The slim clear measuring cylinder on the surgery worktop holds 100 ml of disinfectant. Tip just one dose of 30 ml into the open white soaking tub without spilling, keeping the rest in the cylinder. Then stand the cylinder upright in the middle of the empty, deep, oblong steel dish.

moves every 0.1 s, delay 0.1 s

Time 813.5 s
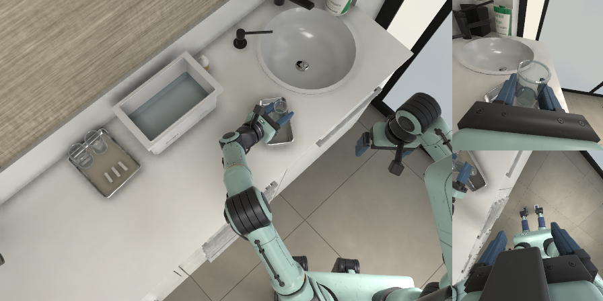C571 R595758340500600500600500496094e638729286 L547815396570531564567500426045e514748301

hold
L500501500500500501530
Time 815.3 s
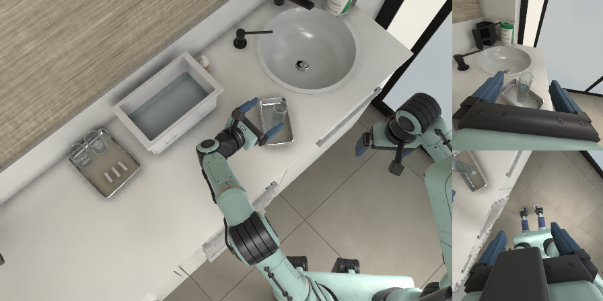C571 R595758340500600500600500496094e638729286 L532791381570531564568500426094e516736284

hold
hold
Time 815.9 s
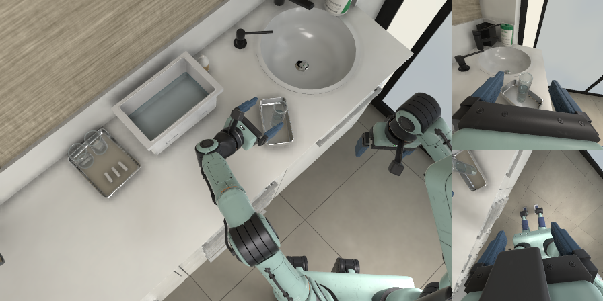C571 R595758340500600500600500496094e638729286 L532791381570531564568500426094e516735283

hold
hold
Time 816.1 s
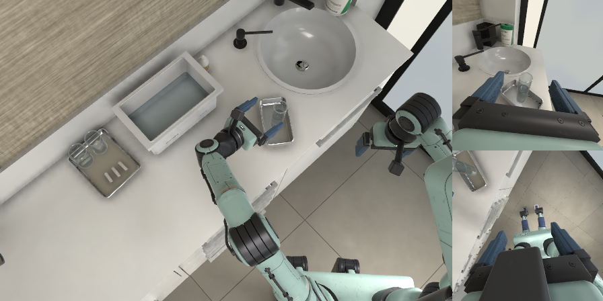C571 R595758340500600500600500496094e638729286 L532791381570531564568500426094e516735284

hold
hold
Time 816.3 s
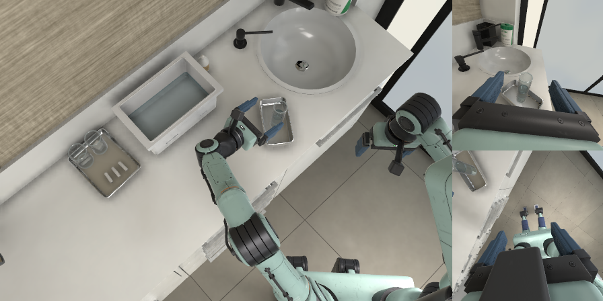C571 R595758340500600500600500496094e638729286 L532791381570531564568500426094e516735284

hold
hold
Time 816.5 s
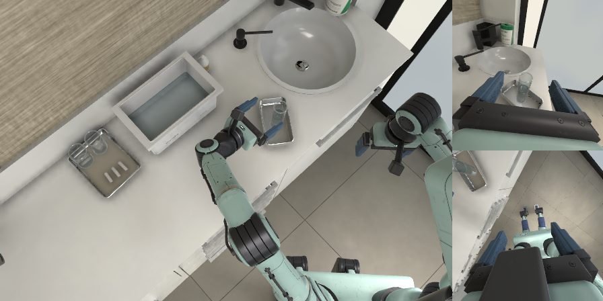C571 R595758340500600500600500496094e638729286 L532791381570531564568500426094e516735284

hold
hold
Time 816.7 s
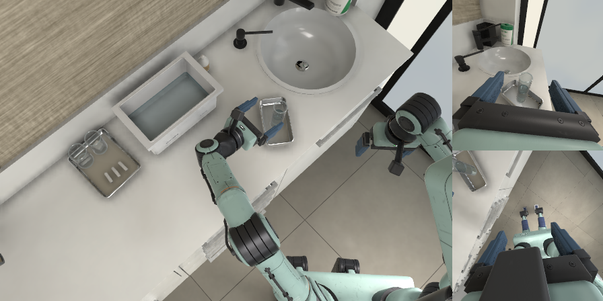C571 R595758340500600500600500496094e638729286 L532791381570531564568500426094e516735284

done
